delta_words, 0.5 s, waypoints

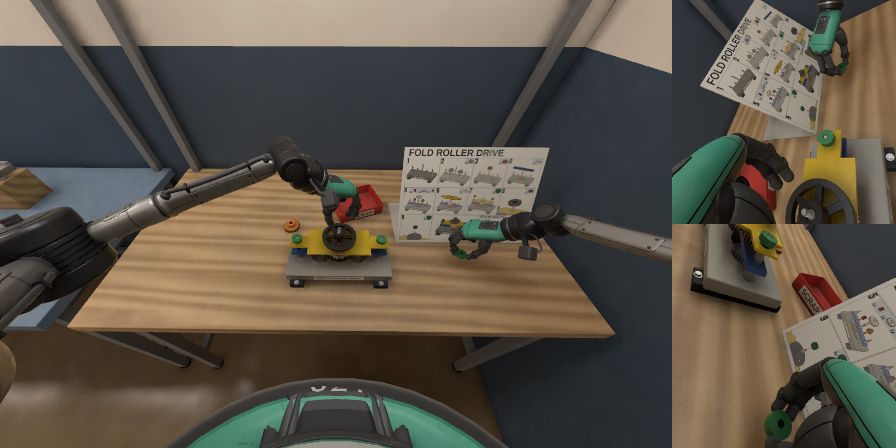R 370 548 372, 0 100 -2, -80 1 60, 20, tips 15 29 124, 23 64 125, 6 64 125, -10 43 56, -22 42 51. L 13 404 377, 0 100 0, -83 0 -56, 39, tips 15 -20 124, 24 -74 125, 7 -74 125, -10 -40 66, -21 -39 60. Base. Head 0 47. Camera 606, 0 75 66, 100 0 0

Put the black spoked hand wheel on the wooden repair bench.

R right 10 down 42 near 1 cw 8 tipright 1 close 15t502517495i499491498m501494498r500500500l501499501 L left 1 near 1 close 1t500500500i500500500m500500500r500500501l501500500 B500500500 E500499
